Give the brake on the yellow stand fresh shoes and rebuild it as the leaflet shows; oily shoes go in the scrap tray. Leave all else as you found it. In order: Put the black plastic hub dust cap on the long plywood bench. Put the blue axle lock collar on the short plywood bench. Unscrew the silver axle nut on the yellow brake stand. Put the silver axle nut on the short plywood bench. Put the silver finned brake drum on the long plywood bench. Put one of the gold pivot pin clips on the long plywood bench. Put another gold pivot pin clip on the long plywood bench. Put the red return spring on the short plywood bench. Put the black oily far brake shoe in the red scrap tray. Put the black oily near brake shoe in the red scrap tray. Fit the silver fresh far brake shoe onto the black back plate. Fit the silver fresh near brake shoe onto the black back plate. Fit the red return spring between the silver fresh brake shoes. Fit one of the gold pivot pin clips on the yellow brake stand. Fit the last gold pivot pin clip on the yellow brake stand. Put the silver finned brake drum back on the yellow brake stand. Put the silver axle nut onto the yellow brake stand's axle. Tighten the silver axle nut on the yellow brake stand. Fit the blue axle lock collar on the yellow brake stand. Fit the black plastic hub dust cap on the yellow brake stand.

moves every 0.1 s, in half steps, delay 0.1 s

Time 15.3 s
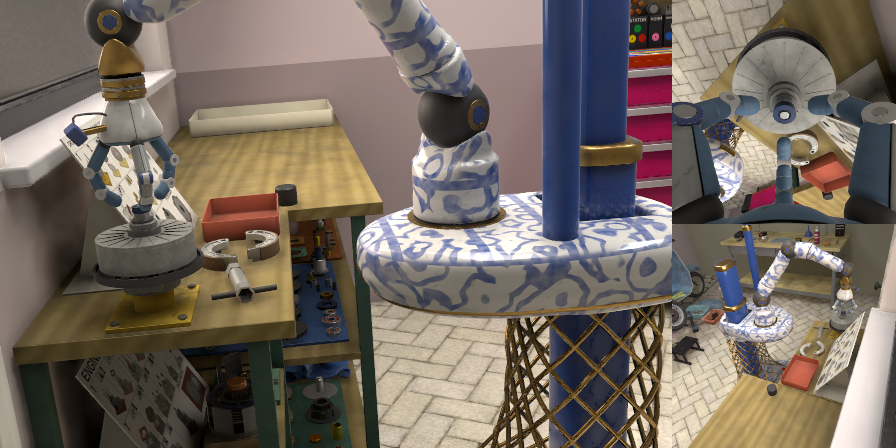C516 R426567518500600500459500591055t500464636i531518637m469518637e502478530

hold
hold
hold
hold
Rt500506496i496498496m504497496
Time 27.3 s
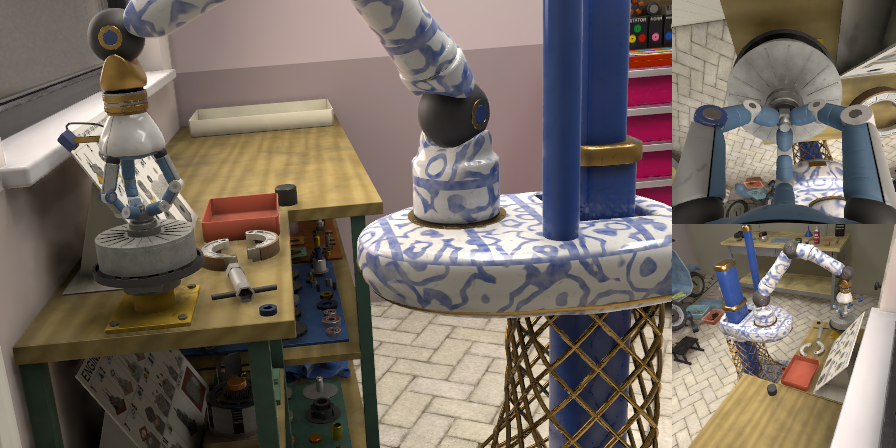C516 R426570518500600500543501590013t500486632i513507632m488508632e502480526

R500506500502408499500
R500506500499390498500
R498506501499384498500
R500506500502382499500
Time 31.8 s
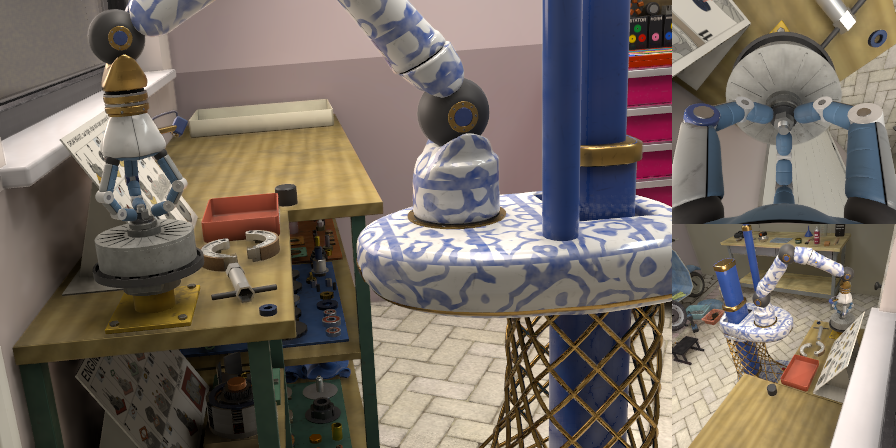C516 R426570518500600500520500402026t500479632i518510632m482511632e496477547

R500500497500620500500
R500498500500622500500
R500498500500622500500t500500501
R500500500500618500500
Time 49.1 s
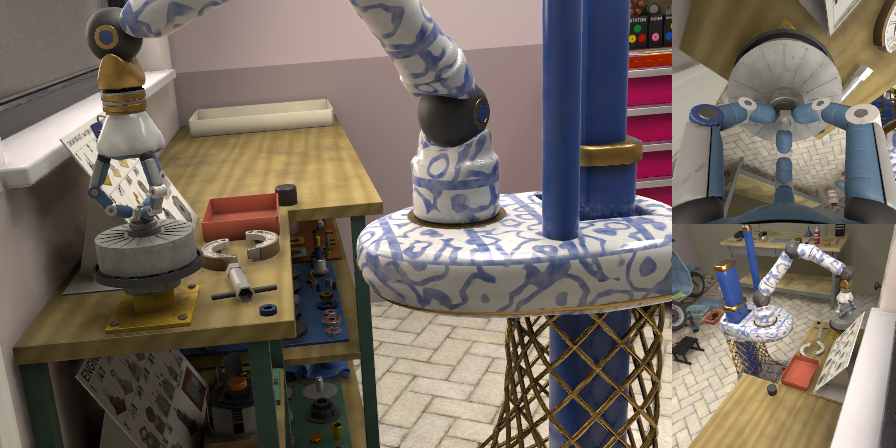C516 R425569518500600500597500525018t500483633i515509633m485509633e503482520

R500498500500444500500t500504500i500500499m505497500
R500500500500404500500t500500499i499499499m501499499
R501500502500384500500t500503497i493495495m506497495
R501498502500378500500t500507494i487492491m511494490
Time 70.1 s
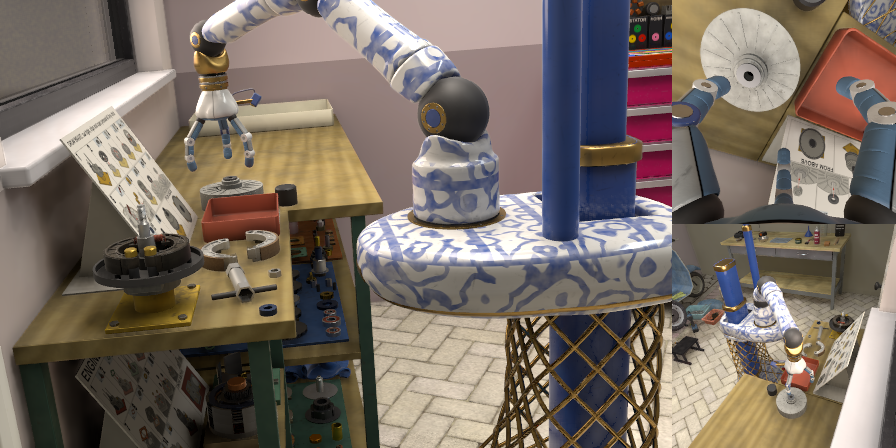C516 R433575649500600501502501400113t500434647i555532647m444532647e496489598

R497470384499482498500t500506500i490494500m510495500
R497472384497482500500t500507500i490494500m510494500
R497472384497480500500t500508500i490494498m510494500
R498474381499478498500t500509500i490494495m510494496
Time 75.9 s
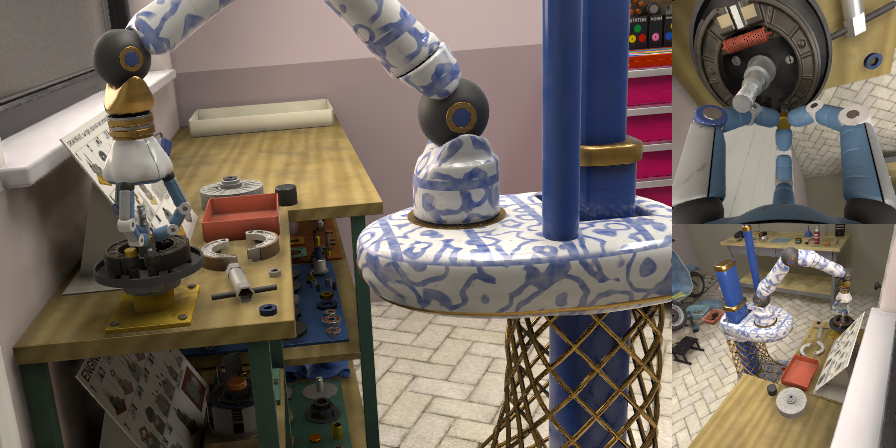C516 R430576507500600500576500435011t500486631i511507632m488507632e491480548

R504438509500502500500t500507496i488493491m512493491
R512416533500504500500t500506497i489494492m510494492
R520416562500506500500t500505497i490494492
R530430592499508498500t500506497
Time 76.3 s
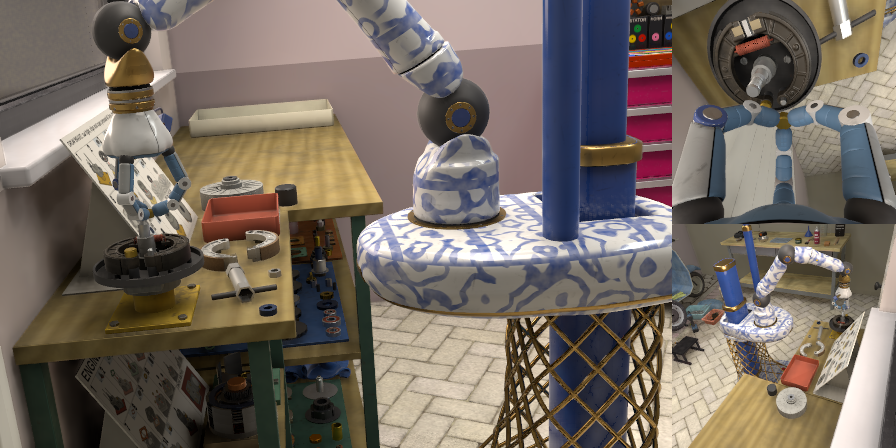C516 R431563511499600500574500433011t500486631i511507632m488507632e500474552

R538456611500510497500t500507496i489493492m511494492
R541478621502510499500
R541492626502510499500i489494492
R543504624500512497500t500506496m510494492
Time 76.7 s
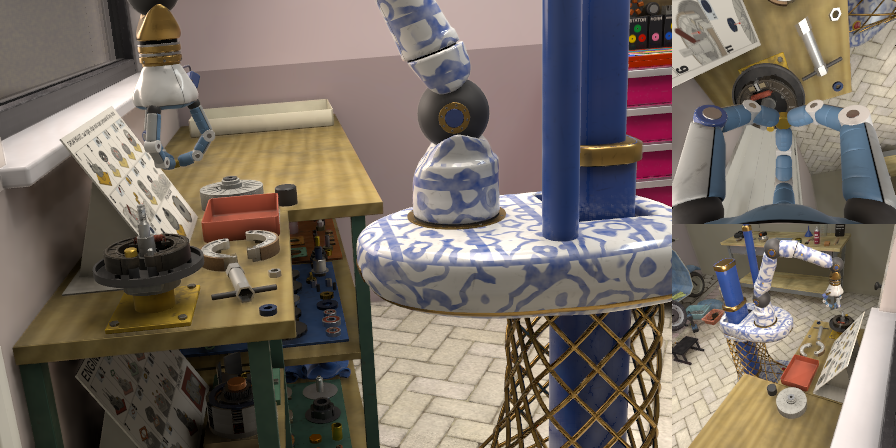C516 R439554535499600500570500428011t500486631i512506632m488507632e516467559

R541514626500512497500i490495493
R543520624502512499500
R541524621502512499500t500506497m509494493
R542528623502512499500
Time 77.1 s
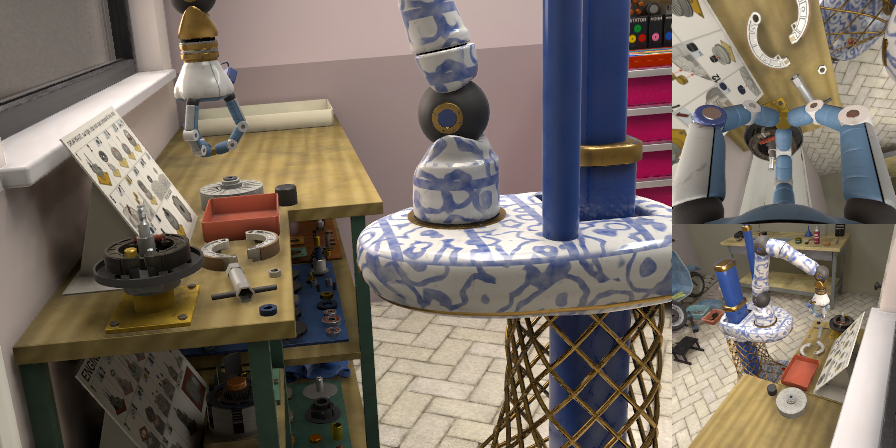C516 R448557562500600499563500422011t500486631i512506632m488507632e525464562

R541532621502514499500
R540534619502514499500
R540536619502512499500
R540540619502512499500
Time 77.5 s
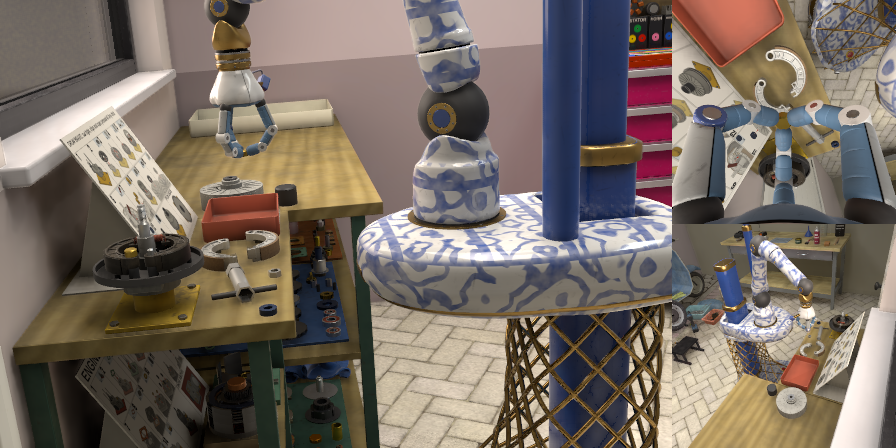C516 R457564588500600499555499416012t500485632i511506632m488507632e525464567

R541542618503512500500
R540544617503512500500
R540544617502512499500
R538548618502512499500
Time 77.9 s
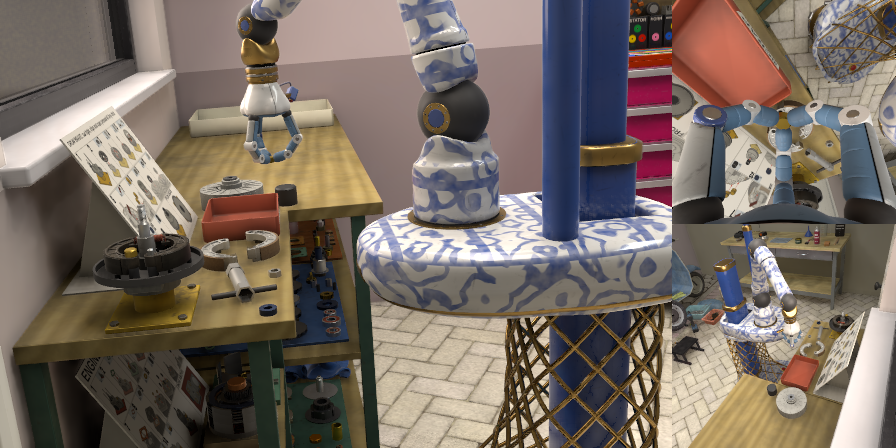C516 R466573613500600499547499412012t500485632i511506632m488507632e521467576

R537550616503512500500
R538552613503510500500
R538554613503510500500
R535556613503510500500
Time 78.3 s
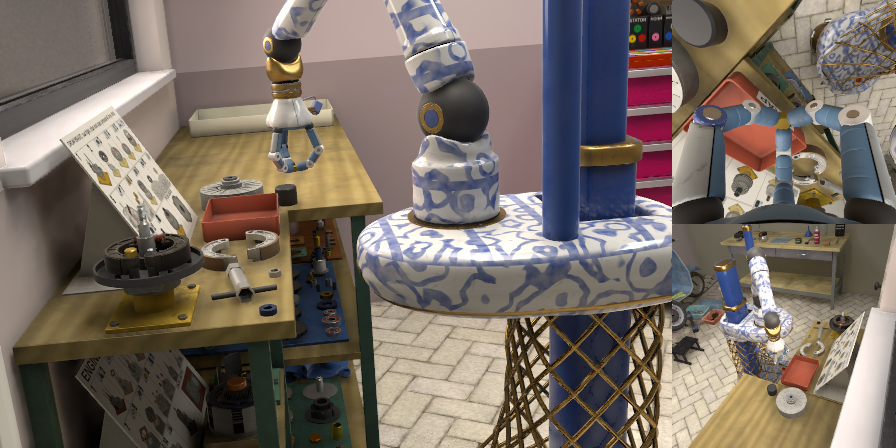C516 R474584638500600499540499408011t500485632i511506632m488507632e516474591

R534560609502508499500e505550593
R528566590502506499500e522554595
R523570572501506502500e524554584
R510562537e517542557
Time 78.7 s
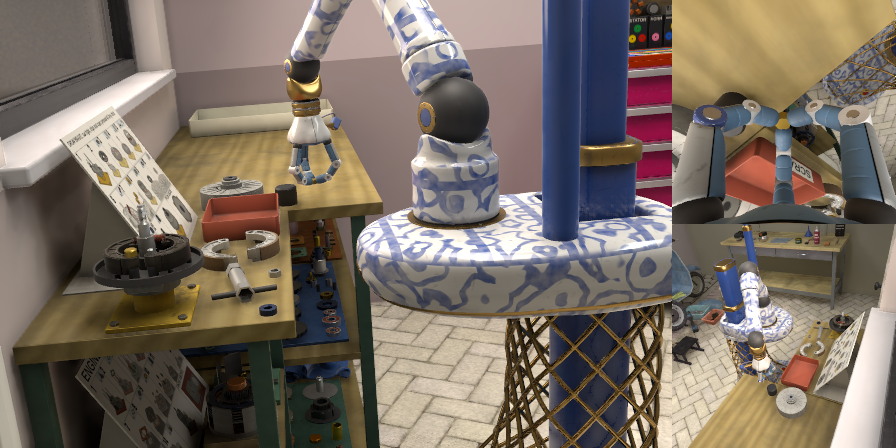C516 R482598659501600499534499406011t500485632i511506632m488507632e519485611

R501548512e510526535
R498526501503500500500i491495494m509493493e505512516
Rt500504498i494497496m506495495e502504503
hold
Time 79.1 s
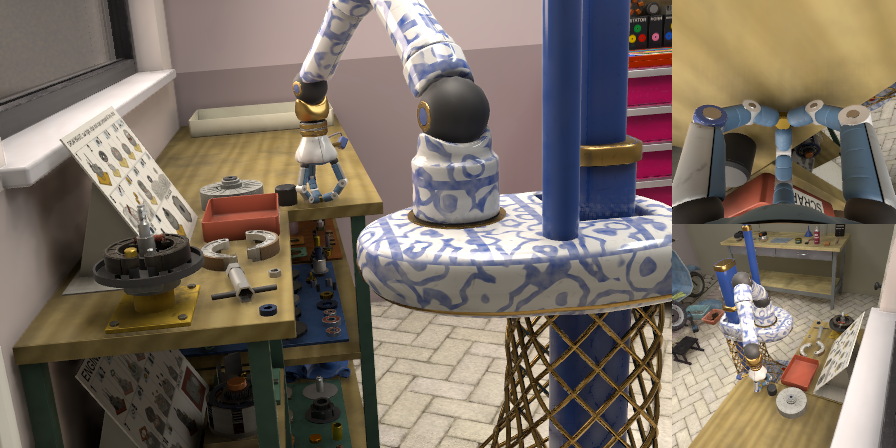C516 R483606663500600500533500406012t500485632i511506632m488506632e520489615

hold
R497500500500504500500t500503498i496497497m505497496
R499500498500508500500t500501499i498499499m502499499
R500500500500510500500t500499500i501500500m500501500
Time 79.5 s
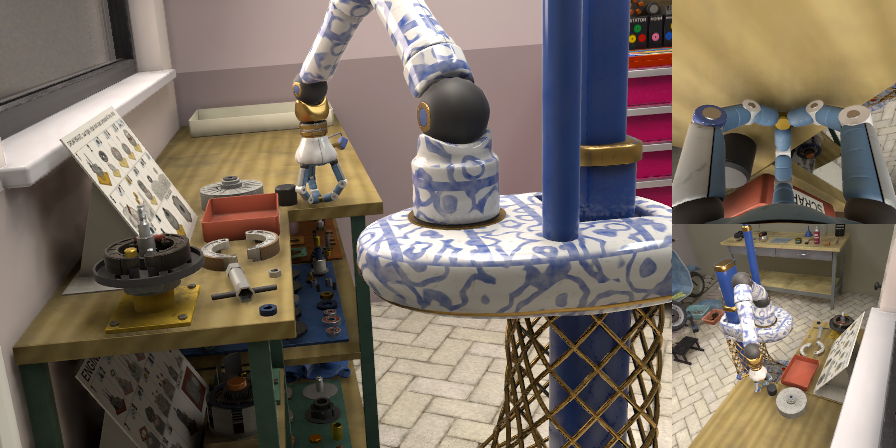C516 R482606662500600500531500405012t500485632i512507632m488506631e520489615

R500500500500510500500t500499500m499501500
R500500500500508500500t500498500i502501500m498501500
R499494498500508500500t500498500m498501500
R496474491500508500500t500495500i505503500m496502500
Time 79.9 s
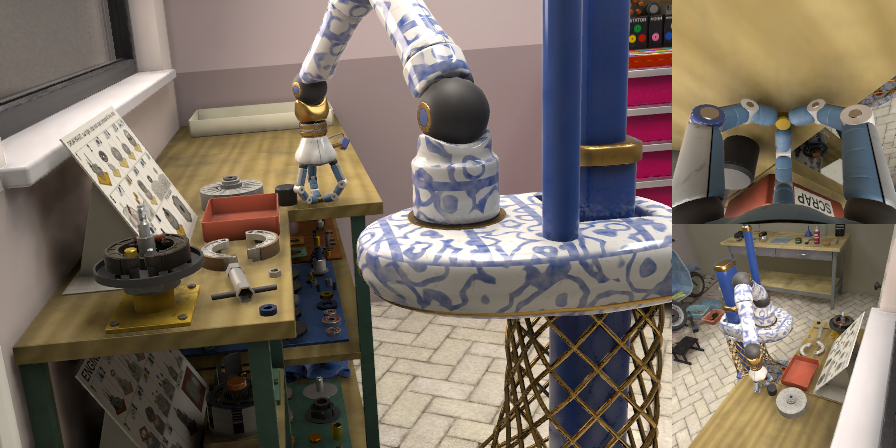C516 R482606662500600500525500403016t500483632i513507632m486507632e520489615

R491452477500506500500t500497500m496502500
R480440445500508500500m497502500
R468440415500512500500
R460442393500514500500
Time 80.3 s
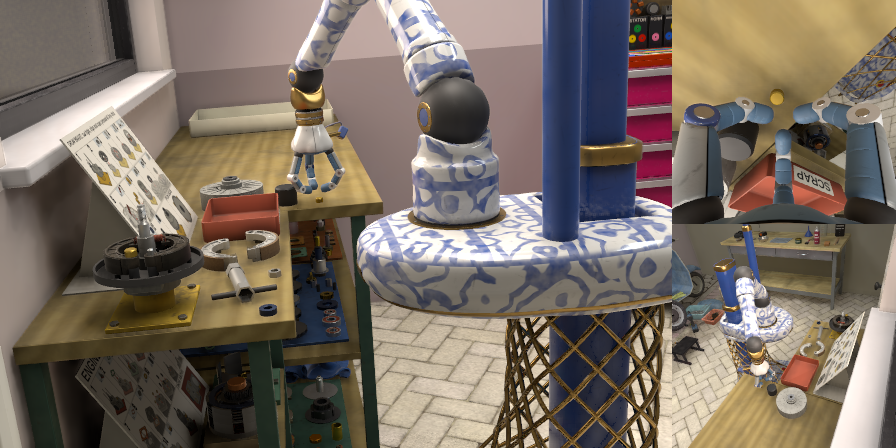C516 R479596654500600500519500402025t500479632i518510632m482509632e520480604

R459448389500516500500
R456450388497518500500
R455452387497518500500
R456454384497520500500
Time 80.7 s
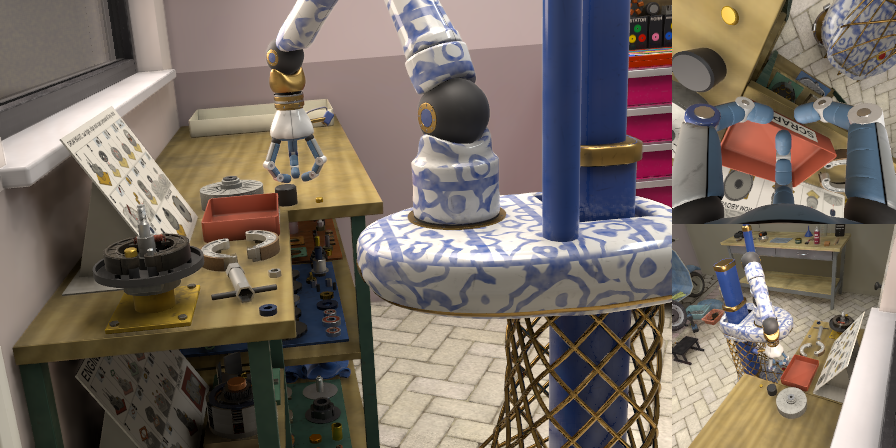C516 R470585630500600501506501400025t500479632i518510632m482510632e520471587

R456456381497522500500
R457460383497522500500
R456462384500522500500
R454462382500522500500
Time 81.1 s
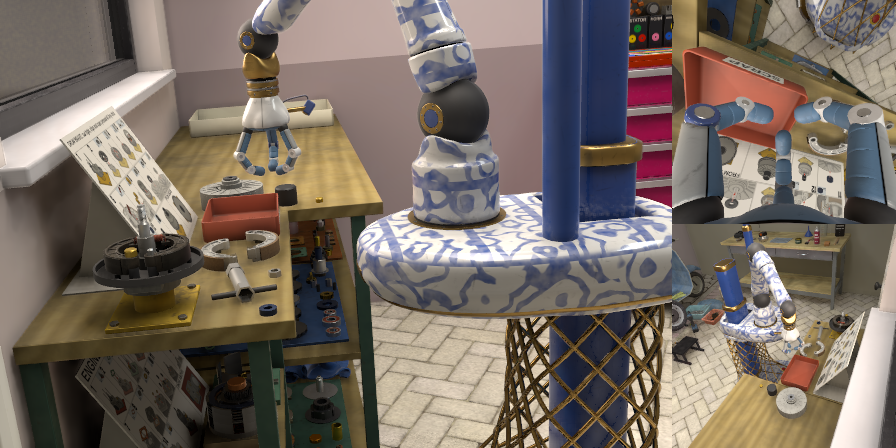C516 R461575605500600501490501400025t500479632i518510632m482510632e522467574

R454462382497522500500
R454466382497522500500
R453468381498524501500
R453470381498524501500
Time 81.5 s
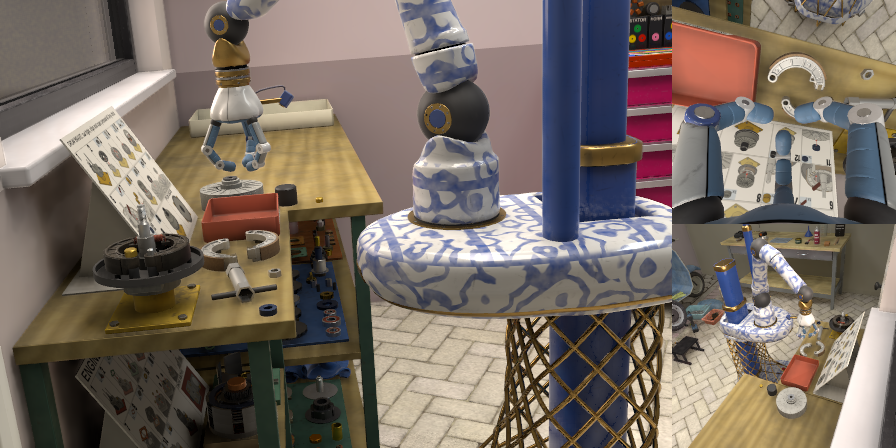C516 R451568580500600501474501404025t500479632i518510632m482510632e521466567

R456472381498522501500
R454476382498522501500
R453478381497522500500
R453482381497520500500
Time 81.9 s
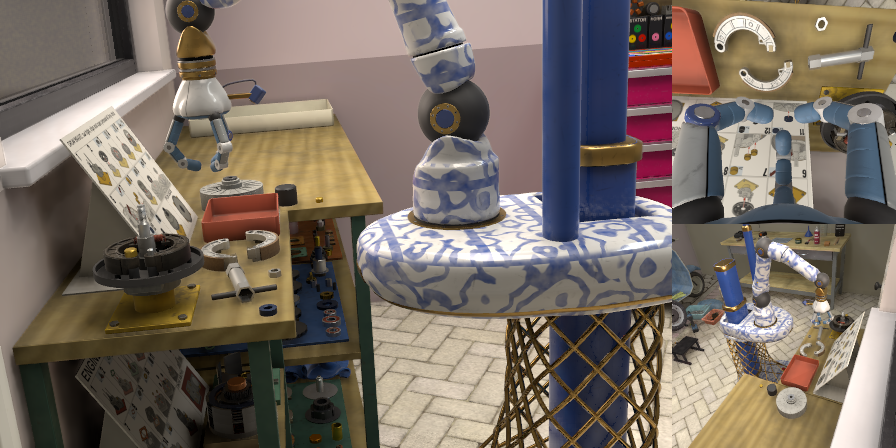C516 R441562554500600501457501410025t500479632i518510632m482510632e514467563

R454486378498520501500
R454494378500520503500
R454504378498520501500
R456522384498516501500
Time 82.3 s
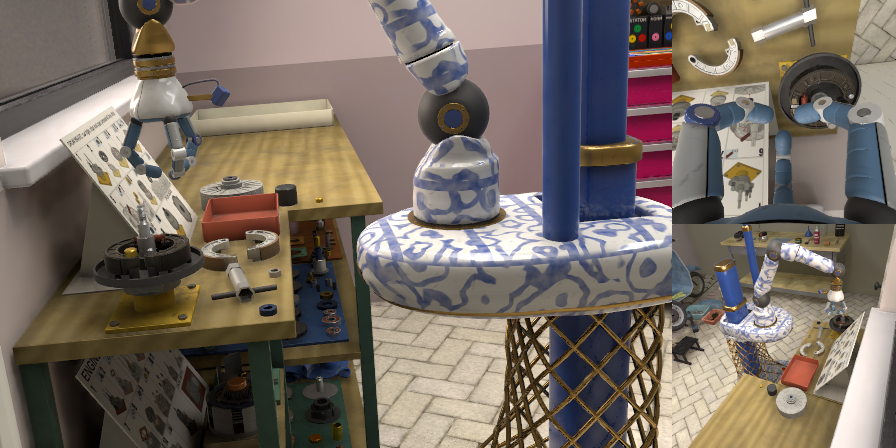C516 R431559528500600501444501417025t500479632i518510632m482510632e501473556

R459540392498514501500
R470566421498512501500
R482586454500510503500
R492578481
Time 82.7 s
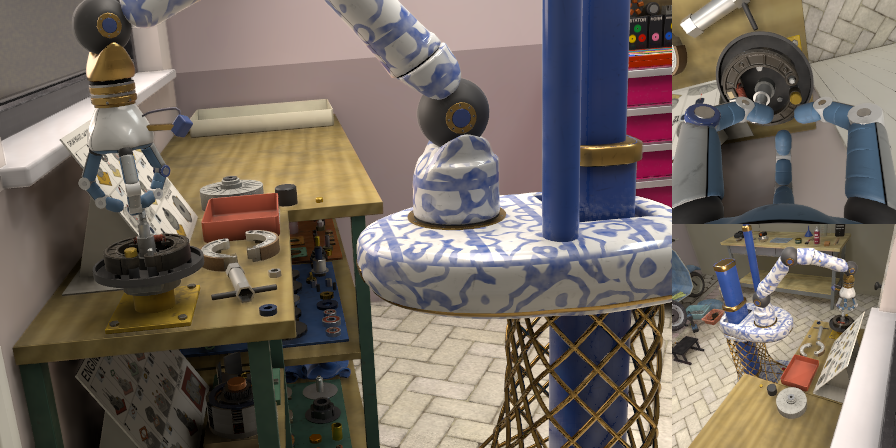C516 R424570507501600501436501423025t500479632i518510632m482510632e488483547

R498556497498502501500
R500530503
hold
hold
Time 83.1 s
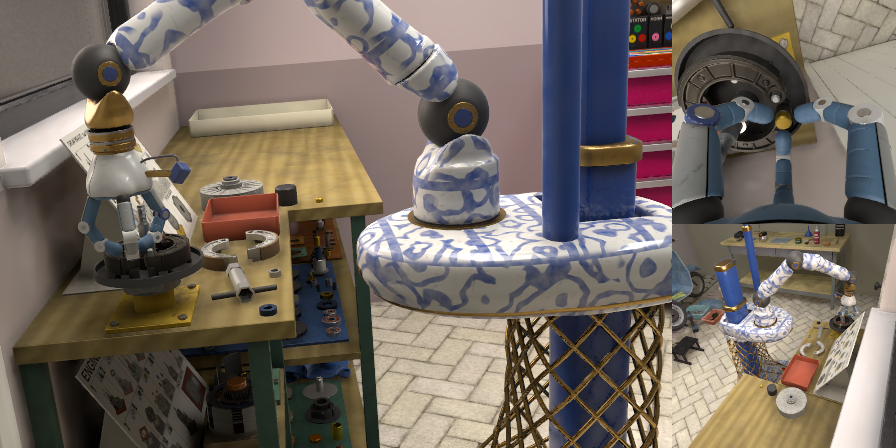C516 R423581506501600500435500424025t500479632i518510632m482510632e486486546

hold
Rt500503500i498499500m502500500
Rt500505500i496498500m504498500
Ri496498500
Rt500504500i496498500m504498500
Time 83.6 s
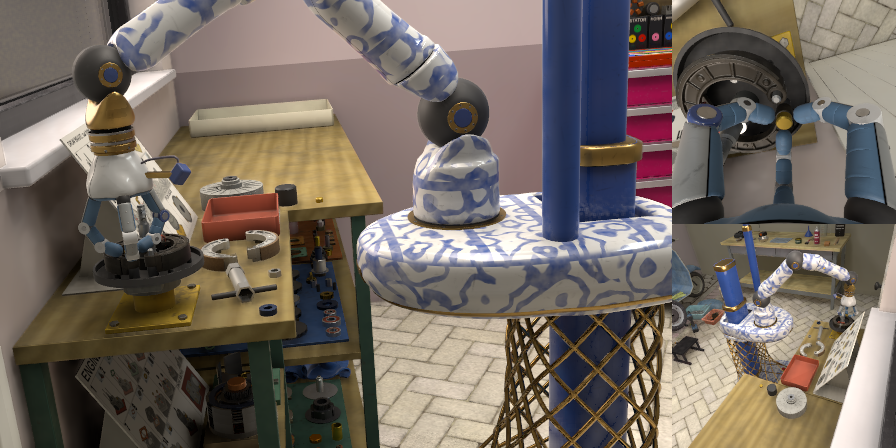C516 R423580506500600500435500424020t500483632i516509632m484509632e486485546

Rt500503500i496498500m504498500
Rt500501500i496498500
Rt500498501i500501500m504498501
Rt500506496i491495493m508495494
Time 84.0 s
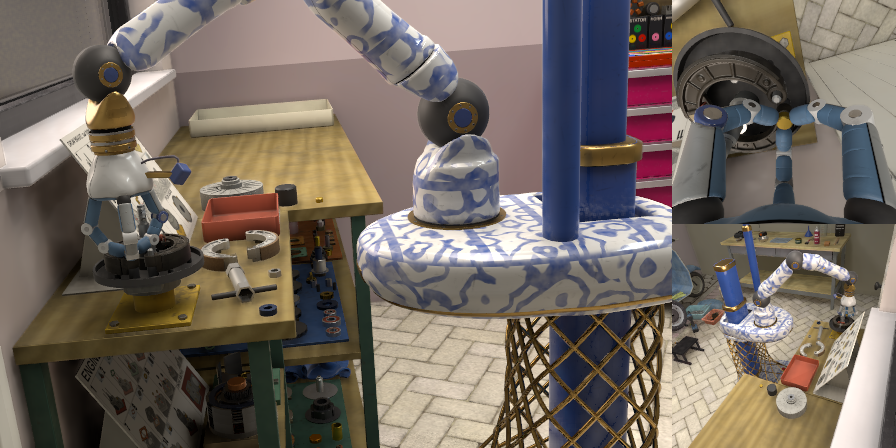C516 R423580506500600500435500424013t500485632i513508633m488507633e486485546

Rt500514490i482490484m517490485
Rt500515490i481489483m518490483
Rt500512492i483490486m516491486
Rt500511493
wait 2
R500490500
R500482500
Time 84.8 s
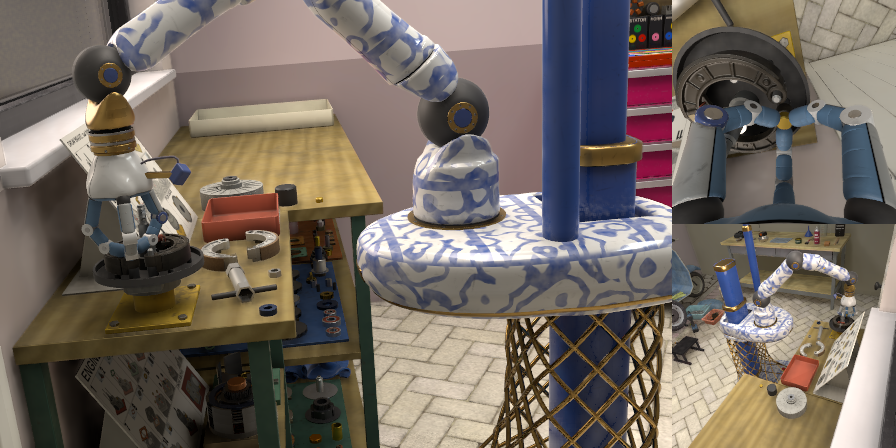C516 R423580506500600500435500424011t500487631i512507632m489507632e486485546

R502476499t500512492i481489484m516490485
R503476500t500514490i479488481m518489483
R500488500t500513490i480489482m518490484
Rt500511492i483490485m515492487
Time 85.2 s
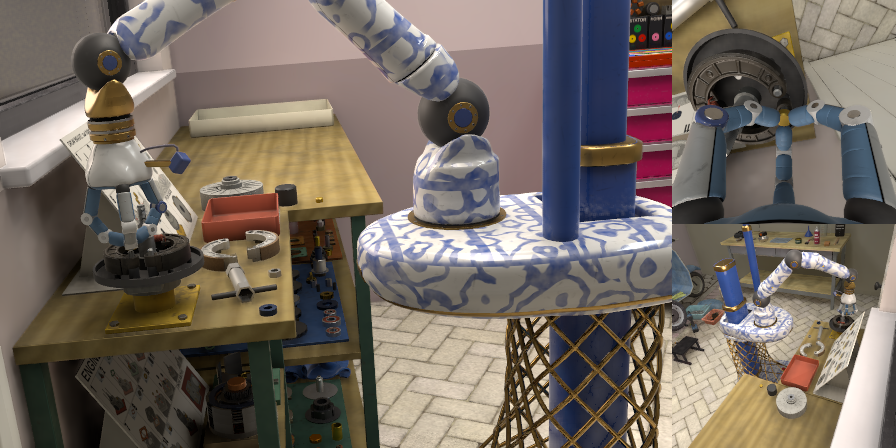C516 R423576506500600500435500424011t500487632i512507632m489506632e487484546

hold
hold
R502470506t500509493i485492488m513493490
R506440515500502500500t500507494i487493490m510495492
R520428545500506500500t500506495i489494491m509496493
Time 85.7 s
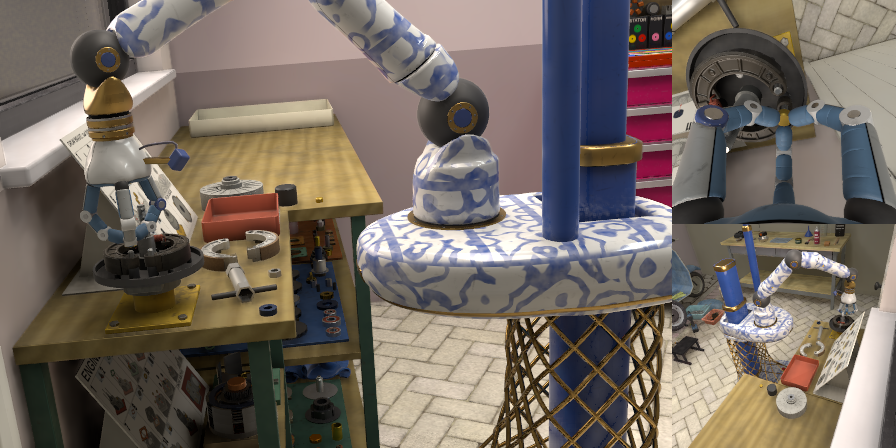C516 R423572507500600500435500424011t500487632i512507632m489506632e490482547

R535434579500508500500i489494492m509496494
R546452605500508500500t500505496i490495492m508496494
R554474616500510500500t500506496i489495492
R554492619500510497500i488494491m509496493
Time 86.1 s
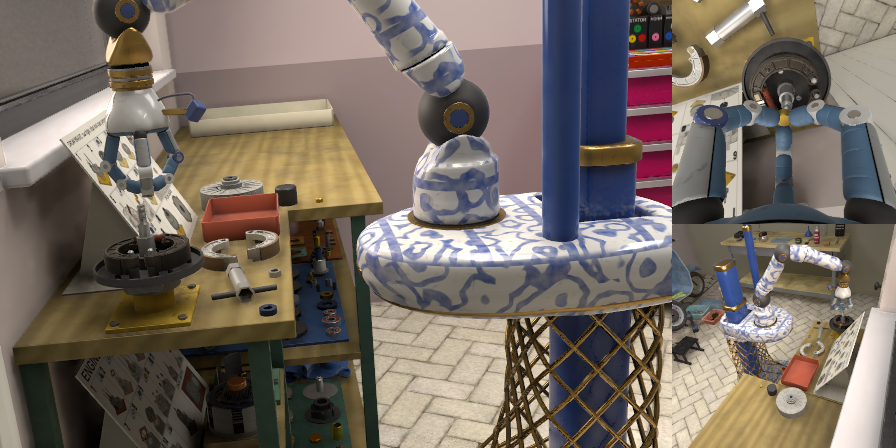C516 R431560524499600500431499428011t500486632i512507632m489506632e505471556

R555500623500510497500
R555508623502512499500
R556514622502512499500
R556518618500512497500i489495492m509497494
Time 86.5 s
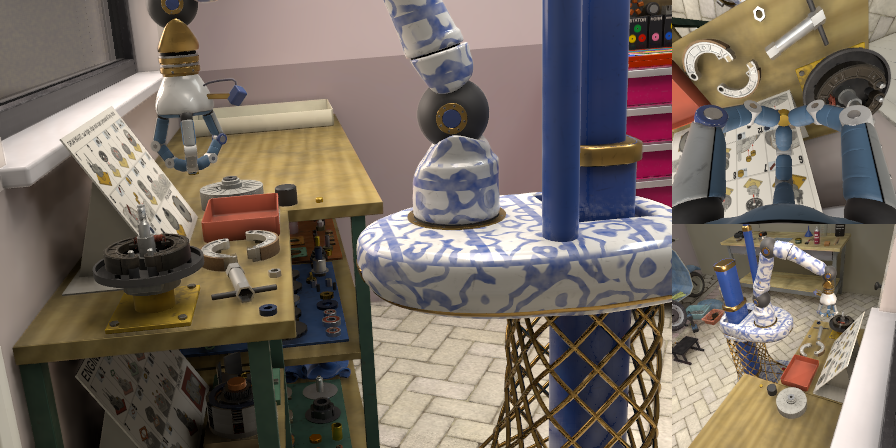C516 R443561550499600500425499434011t500486632i512507632m489506632e519466561

R554522619500512497500
R554524622502512499500
R555526621502514499500
R553528617502514499500
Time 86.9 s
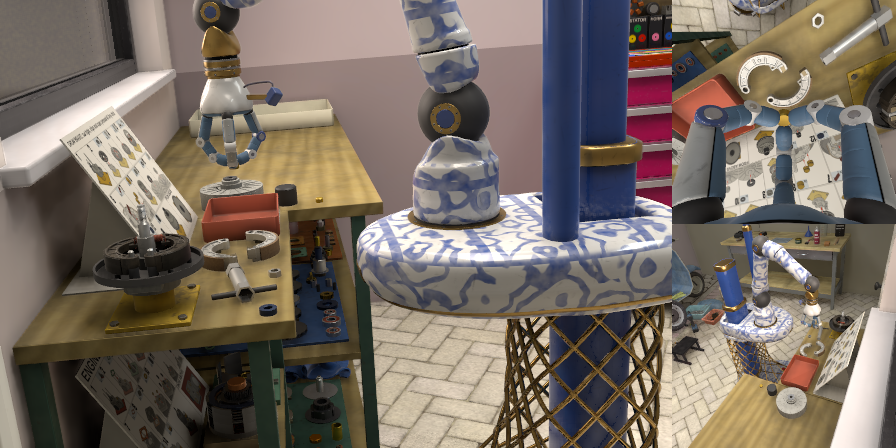C516 R455566576500600499419499441011t500486632i512507632m489506632e526464564

R552530616502512499500
R553532617502512499500
R553534617502512499500
R552534616503512500500
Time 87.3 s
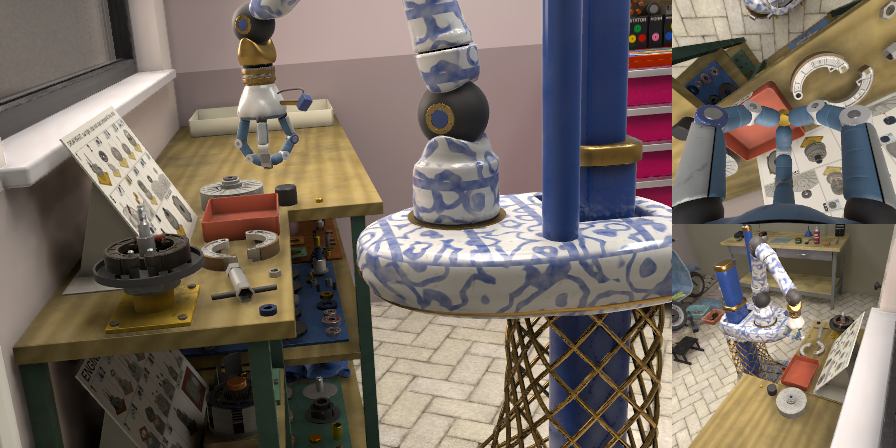C516 R466572601500600499414499449011t500486632i512507632m489506632e525465570

R553538617503512500500e486512552
R552540616502512499500
R550540614502512499500m508497495
R550542614502512499500
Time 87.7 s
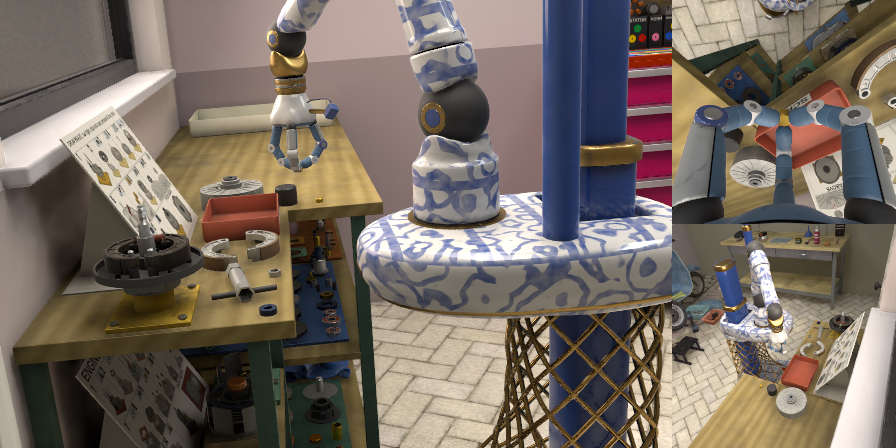C516 R478581626500600499410499457011t500486632i512507632m489506632e522468582

R550544614503510500500
R548548614503508500500
R547552609502508499500
R541560594502508499500
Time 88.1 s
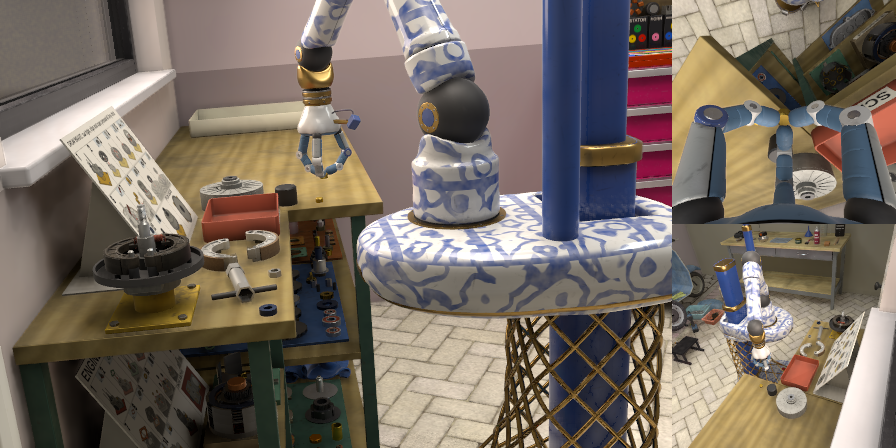C516 R489590650500600499407499463011t500486632i511508632m489507632e519477599

R532566575503506500500
R518558542
R505546514
R497526500
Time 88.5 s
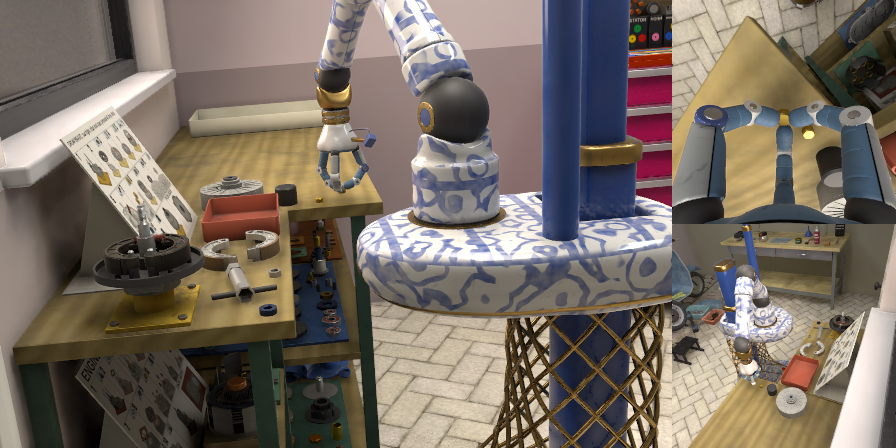C516 R495603664500600499406499467011t500486632i511508632m489507632e518485610

R497510500t500503498i493496494m505498497
Rt500504497i492496494
Rt500505497i491495494m506498496
Rt500504497i493496495m505498497
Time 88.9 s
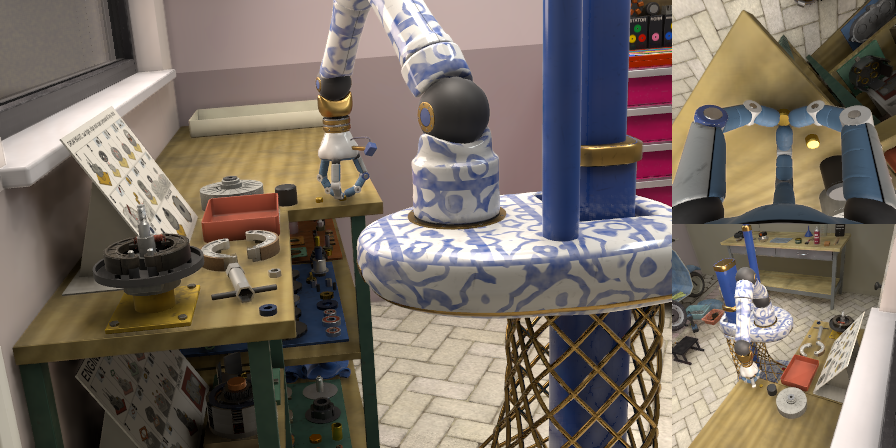C516 R495605663500600500406500467011t500486632i512508632m489507632e517485610

R497500500500496500500t500501499i497499498m502499499
R497500500500492500500t500499500i501500500m499500500
R498500501500490500500t500498500i501501500m499501500
R500498500500492500500t500498500i502501500m498501500
R500498500500492500500t500497500i503502500m497502500
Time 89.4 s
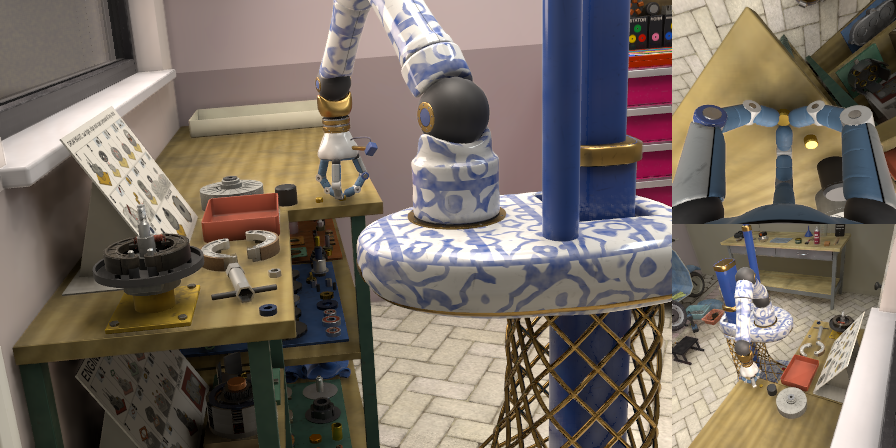C516 R494605664500600500408500462013t500485632i512508632m488507632e518485610

R498496497500490500500t500494500i506503500m493504500
R495476489500492500500t500494501i506503501m493504501
R487456475502494499500t500495501i505502501
R471450442502488499500
